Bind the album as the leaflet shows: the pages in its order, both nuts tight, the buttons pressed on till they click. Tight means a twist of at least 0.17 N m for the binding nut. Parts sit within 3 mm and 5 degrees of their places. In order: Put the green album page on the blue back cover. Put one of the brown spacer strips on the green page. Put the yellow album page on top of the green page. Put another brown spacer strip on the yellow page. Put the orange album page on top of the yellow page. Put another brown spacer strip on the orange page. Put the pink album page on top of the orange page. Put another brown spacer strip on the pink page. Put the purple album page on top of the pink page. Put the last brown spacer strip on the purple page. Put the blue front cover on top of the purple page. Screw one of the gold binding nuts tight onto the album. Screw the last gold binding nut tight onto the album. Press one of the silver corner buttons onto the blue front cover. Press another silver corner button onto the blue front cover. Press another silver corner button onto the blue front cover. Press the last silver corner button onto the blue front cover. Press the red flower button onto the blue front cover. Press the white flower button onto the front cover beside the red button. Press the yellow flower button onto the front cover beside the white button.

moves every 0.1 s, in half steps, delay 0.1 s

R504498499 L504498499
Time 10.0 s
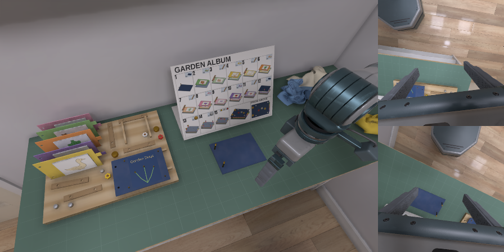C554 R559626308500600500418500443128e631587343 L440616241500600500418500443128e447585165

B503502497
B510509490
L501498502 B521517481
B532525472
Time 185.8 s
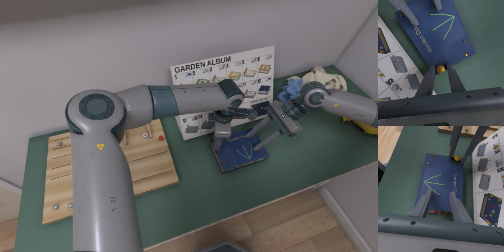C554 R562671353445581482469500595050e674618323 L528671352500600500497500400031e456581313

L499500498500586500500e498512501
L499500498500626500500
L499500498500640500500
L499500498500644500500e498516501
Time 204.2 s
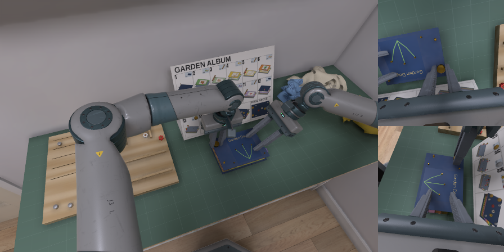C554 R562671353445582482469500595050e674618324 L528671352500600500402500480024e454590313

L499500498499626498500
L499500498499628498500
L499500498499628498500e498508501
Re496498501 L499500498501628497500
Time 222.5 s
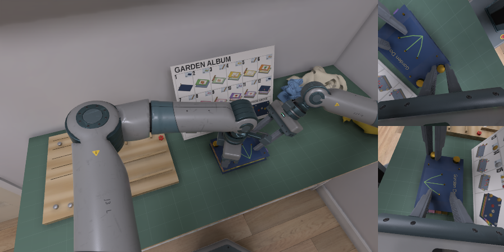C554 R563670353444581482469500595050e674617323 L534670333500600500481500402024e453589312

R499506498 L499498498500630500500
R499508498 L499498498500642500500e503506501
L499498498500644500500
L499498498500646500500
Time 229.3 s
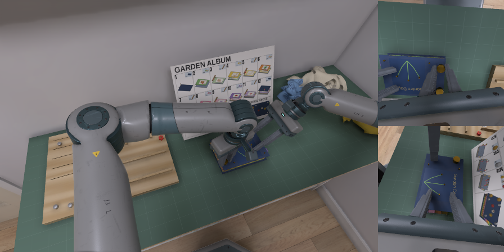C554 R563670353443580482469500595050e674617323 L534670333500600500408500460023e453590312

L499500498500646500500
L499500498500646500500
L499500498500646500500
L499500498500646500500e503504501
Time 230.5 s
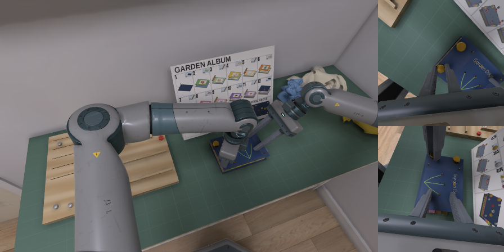C554 R563670353443580482469500595050e674617323 L534671333500600500548500588023e453591313

L499500498502646499500
L499500498500646500500
L499500498499646498500
L499500498499646498500e500502500
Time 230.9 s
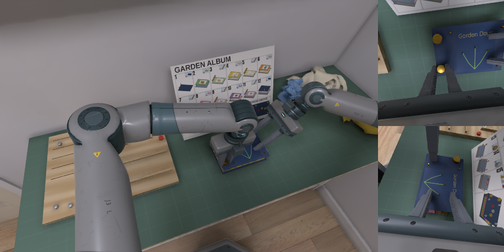C554 R563670353443580482469500595050e674617323 L534671333500600500597500524023e453591313

L499500498499646498500
L499500498500648500500
L499500498500648500500
L499500498499626498500e500504500
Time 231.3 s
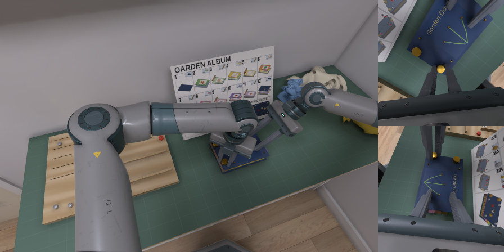C554 R563670353443580482469500595050e674617323 L534671333500600500584500445023e453591313

L499500498499582498500
hold
hold
hold
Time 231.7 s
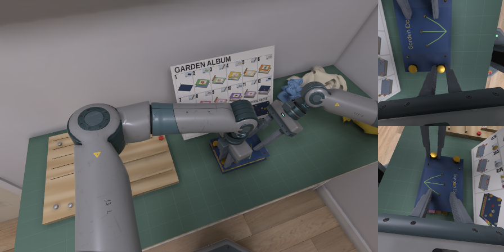C554 R563670353443580482469500595050e674617323 L534671333500600500542500409023e453591313

hold
L499500498500454500515
L499500498500408500510
L499500498500372500500e500500500
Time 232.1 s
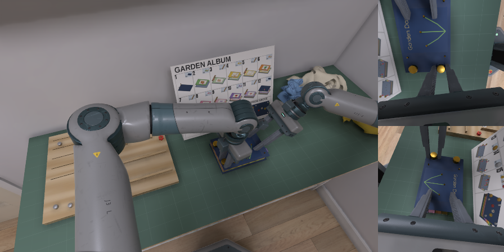C554 R563670353443580482469500595050e674617323 L534671333500600500545500410039e453591313

L499498498500358500500
L499498498500354500500
L499498498500354500500
L499498498500354500500e500498500
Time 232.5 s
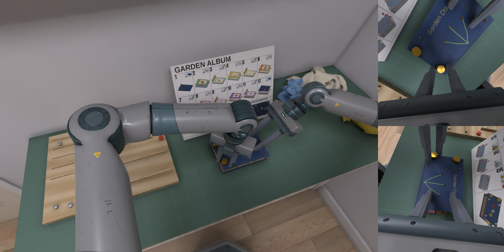C554 R563670353443580482469500595050e674618323 L534671333500600500594500465033e453591313

L497498499500354500500
L497498499500354500500
L499498498500354500500
L499500498500354500500
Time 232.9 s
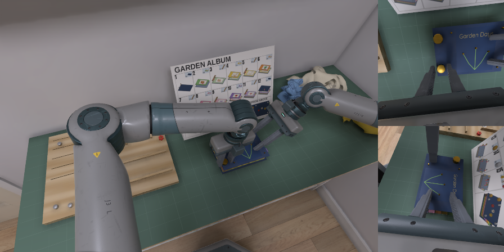C554 R563670353443580482469500595050e674618323 L534671333500600500589500546033e453591312

L499500498500354500500e500498500
L499500498500354500500
L499498498500354500500
L499498498500354500500
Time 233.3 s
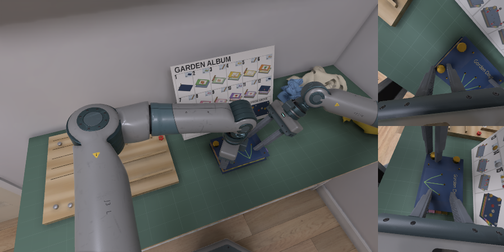C554 R563670353443580482469500595050e674618323 L534671333500600500527500596033e452591312

L499498498500354500500
L499498498500354500500e503496501
L499500498500354500500
L499500498500354500500
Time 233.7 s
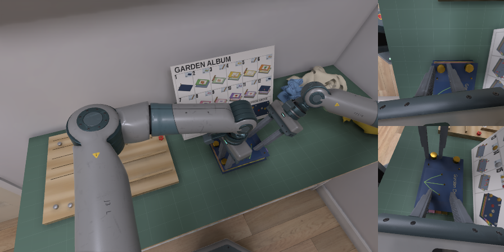C554 R563670353443580482469500595050e674617323 L534671333500600500447500585033e452591312

L499500498500352500500
L499498498500352500500e500500500
L499498498500354500500
L499498498500354500500
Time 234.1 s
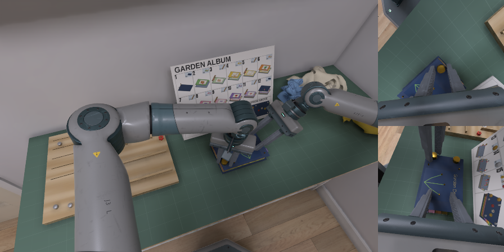C554 R563670353443580482469500595050e674617323 L534671333500600500402500518033e453591313

L499498498499354498500e500500500
L497498499499354498500
L497498499499354498500
L499500498500354500500e500498500
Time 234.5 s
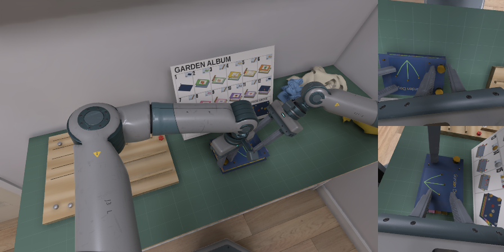C554 R563670353443580482469500595050e674617323 L534671333500600500420500440033e453590312

L499500498500386500500
L499498498500432500479
L499498498500504500500
L499498498500570500500
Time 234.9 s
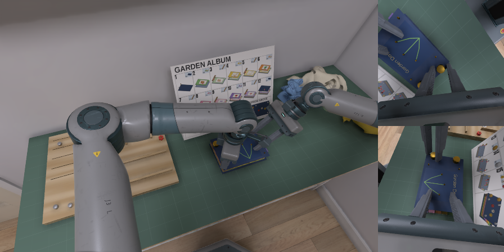C554 R563670353443580482469500595050e674618323 L534671333500600500475500403025e453590312

L499498498500616500500
L499498498500638500500e503502501
L499498498500644500500
L499498498500646500500
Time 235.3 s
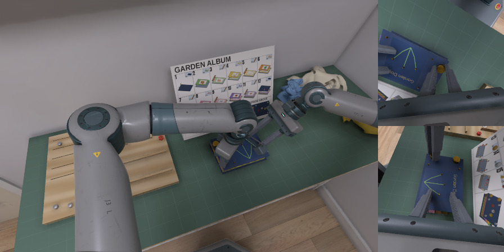C554 R563670353443580482469500595050e674617323 L534671333500600500433500426023e453591312

L499498498500646500500
L499498498500646500500e500500500
L499498498500646500500
L499498498500648500500
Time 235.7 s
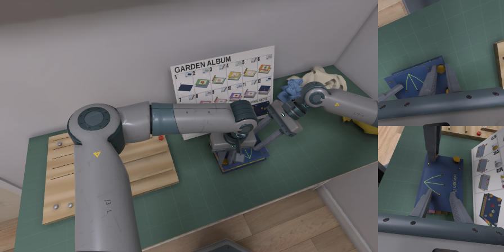C554 R563670353443580482469500595050e674617323 L534671333500600500400500499023e453591313

L499498498500648500500
L499498498500648500500e500498500
L499498498500646500500
L499498498500646500500
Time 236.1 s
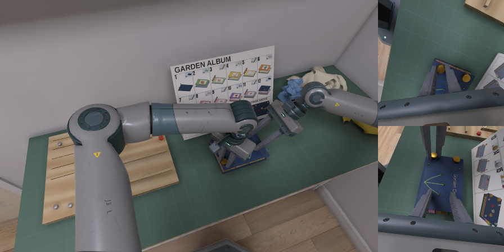C554 R563670353443580482469500595050e674617323 L534671333500600500432500574023e453591313

L499498498500646500500
L499498498500646500500e500500500
L499498498500646500500
L499498498500646500500
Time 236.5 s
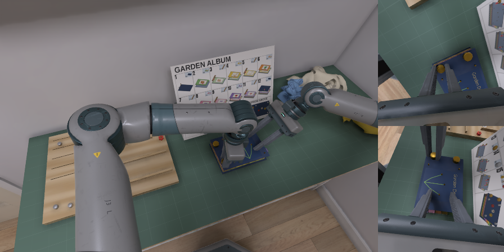C554 R563670353443580482469500595050e674618323 L534671333500600500508500600023e453591313

L499498498500646500500
L499498498500646500500e500498500
L499498498500646500500
L499498498500648500500
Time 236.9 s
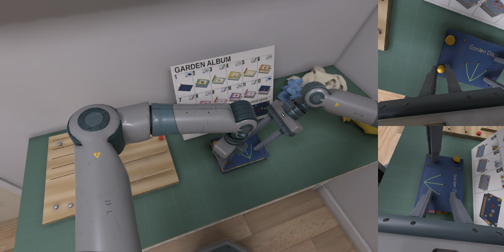C554 R563670353443580482469500595050e674618323 L534671333500600500579500561023e453591312

L499498498500648500500
L499498498500646500500e503502501
L499498498500646500500
L499498498500646500500
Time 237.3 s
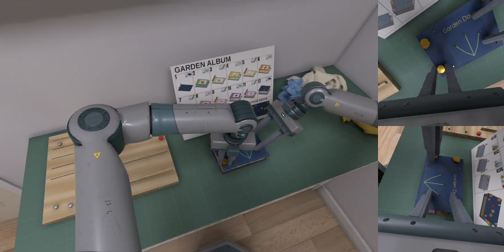C554 R563670353443580482469500595050e674618323 L534671333500600500599500483023e453591312

L499498498500646500500
L499498498500626500500e500500500
L499498498500582500500
L499498498500540500500
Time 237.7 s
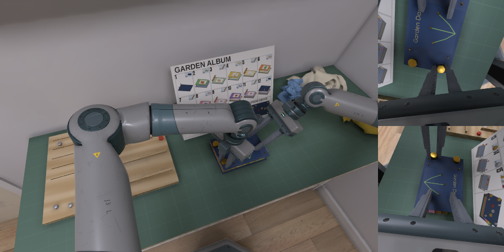C554 R563670353443580482469500595050e674617323 L534671333500600500556500417023e453592312

hold
hold
hold
L499498498500454500515
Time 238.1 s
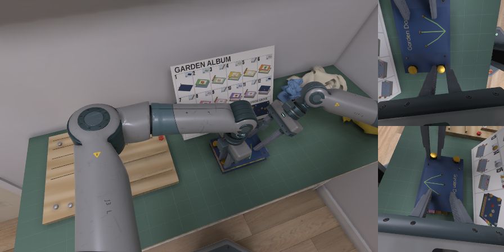C554 R563670353443580482469500595050e674617323 L534671333500600500541500409023e453591312

L499498498500408500510
L499498498500372500500e500500500
L497500499500358500500
L497500499500356500500
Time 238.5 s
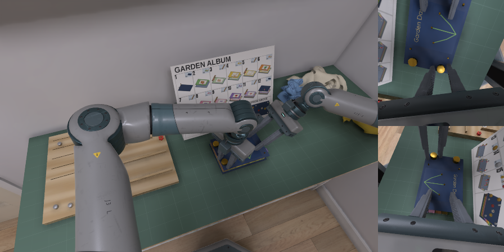C554 R563670353443580482469500595050e674617323 L534671333500600500572500431033e453591312

L499500498500354500500
L499498498500354500500e500498500
L499498498500354500500
L499498498500354500500
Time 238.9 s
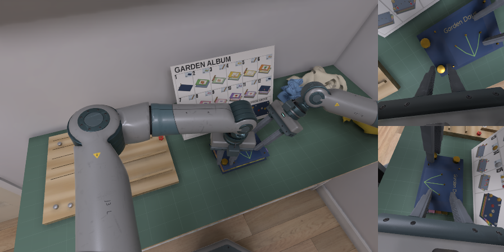C554 R563670353443580482469500595050e674618323 L534671333500600500600500506033e452592312

L499498498500354500500
L499500498500352500500e503502501
L497500499500352500500
L499500498500354500500
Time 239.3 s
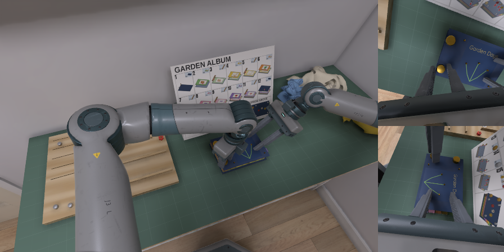C554 R563670353443580482469500595050e674618323 L534671333500600500563500577033e452592312

L499498498500354500500e500498500
L499498498500354500500
L499498498500354500500
L499498498500354500500e503500501
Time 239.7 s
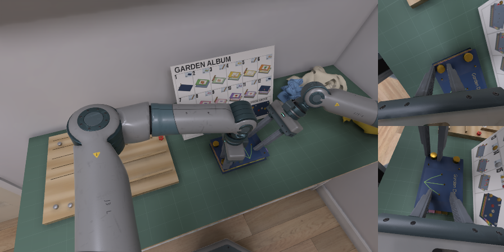C554 R563670353443580482469500595050e674617323 L534671333500600500486500599033e453591312

L499498498500354500500
L499498498500354500500
L499500498499354498500e500502500
L499500498499354498500
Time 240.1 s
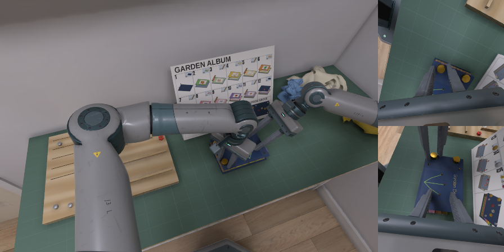C554 R563670353443580482469500595050e674617323 L534671333500600500417500556033e453591313

L497498499500354500500
L497498499500354500500e500500500
L499498498500354500500
L499498498500352500500e500496500
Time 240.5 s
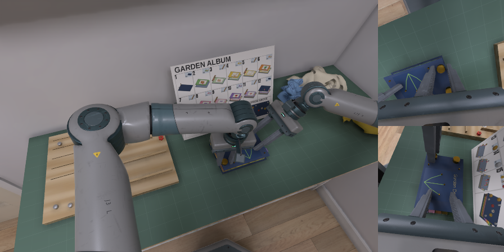C554 R563670353443580482469500595050e674617323 L534671333500600500403500478033e453591313

L499498498500352500500
L499498498500354500500
L499500498500388500500
L499500498499434498479
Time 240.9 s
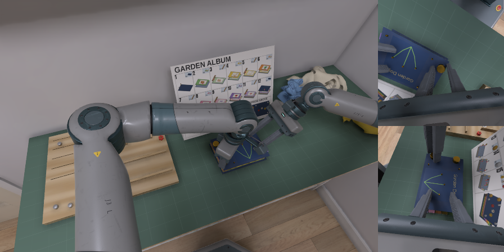C554 R563670353443580482469500595050e674617323 L534671333499600500451500413033e453591313

L499500498499504498500e500500500
L499498498500568500500e500498500
L499500498502616499500
L499500498502638499500
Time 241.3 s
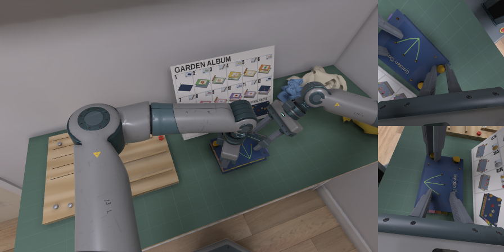C554 R563670353443580482469500595050e674617323 L534671333500600500465500406024e453591313

L499500498500644500500e500498500
L499500498500646500500
L499500498500646500500
L499500498500646500500
